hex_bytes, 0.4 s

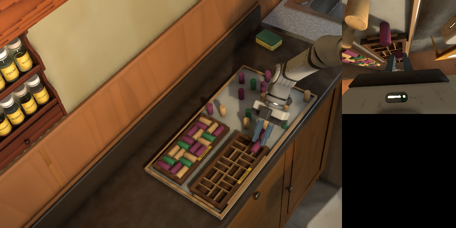R 122 1192 914, -42 73 -55, 76 -5 -65, 21. Base. Camera 2174, -11 74 66, 99 14 0

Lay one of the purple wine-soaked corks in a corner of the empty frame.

8E980890C80D8217F9DD6800800800
